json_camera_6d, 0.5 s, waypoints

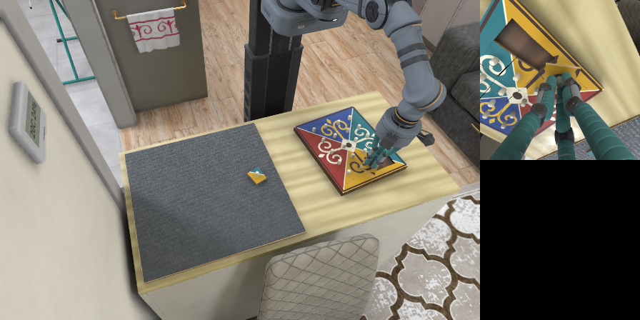R 413 6 1032, -9 56 82, 37 78 -50, 11. Base. Camera 921, 0 -59 -81
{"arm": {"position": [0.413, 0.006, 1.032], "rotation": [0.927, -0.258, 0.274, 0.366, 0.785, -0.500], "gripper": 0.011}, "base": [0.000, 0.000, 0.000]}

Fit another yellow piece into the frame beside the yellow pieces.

{"arm": {"position": [0.449, -0.009, 1.069], "rotation": [0.978, 0.209, 0.019, -0.169, 0.838, -0.519], "gripper": 0.000}, "base": [0.000, 0.000, 0.000]}
